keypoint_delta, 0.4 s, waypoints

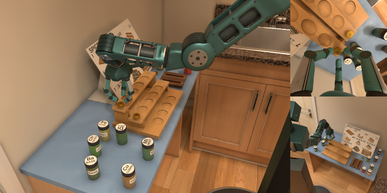R -104 533 764, 0 100 0, -21 0 -98, 33, tips 0 -25 152, 22 12 153, -21 12 153. Base. Camera 680, -2 57 82, 100 3 0

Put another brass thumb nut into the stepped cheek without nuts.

R550501484501499504499499496t500500500i500500500m500500500 B500500500
